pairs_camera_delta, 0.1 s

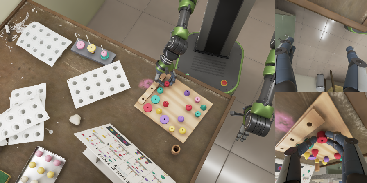R 149 -46 1441, 15 67 73, 96 -26 5, 21, tips 0 -19 145, 12 19 146, -12 20 147. L 484 147 1276, 6 37 93, 28 -90 35, 126, tips 0 75 145, 12 -74 147, -12 -74 147. Camera 1357, -6 -38 -92

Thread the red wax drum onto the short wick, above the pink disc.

R: position x=-3 y=-21 z=-30 rotation rx=+0.1 ry=+0.4 rz=+0.9 grip=-15 thumb thumb_x=+0 thumb_y=+4 thumb_z=-1 index index_x=+0 index_y=-3 index_z=-1 middle middle_x=+0 middle_y=-4 middle_z=-1 | L: position x=+0 y=+0 z=+0
